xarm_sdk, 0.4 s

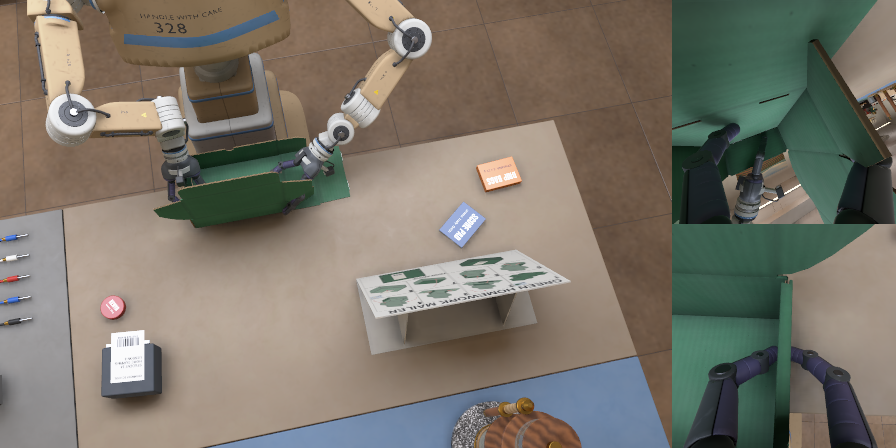R 407 -119 28, 56 0 -83, 1 -100 1, 3, tips 0 -11 142, 0 9 144. L 419 107 36, 38 -76 -52, 91 22 34, 105, tips 0 61 146, 0 -61 147. Base. Camera 1040 119 1545, -32 7 -94, 20 98 1
right.set_servo_cartesian([406.6, -118.9, 27.9, 179.6, -33.7, 0.9])
right.set_gripper_position(23)
right.move_thumb(0.0, -11.3, 142.1)
right.move_index(0.0, 8.8, 143.6)
left.set_servo_cartesian([418.8, 107.3, 36.4, 146.7, 51.5, 76.6])
left.set_gripper_position(710)
left.move_thumb(0.0, 61.4, 146.1)
left.move_index(0.0, -60.6, 146.5)
base.move(0.0, 0.0, 0.0)

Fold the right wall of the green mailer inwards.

right.set_servo_cartesian([406.2, -118.1, 29.8, 179.7, -33.8, 0.9])
right.set_gripper_position(0)
right.move_thumb(0.0, 9.7, 132.3)
right.move_index(0.0, -25.5, 122.5)
left.set_servo_cartesian([416.5, 108.6, 25.0, 144.7, 49.7, 75.4])
left.set_gripper_position(768)
left.move_thumb(0.0, 60.0, 146.5)
left.move_index(0.0, -71.3, 144.7)
base.move(0.0, 0.1, 0.0)
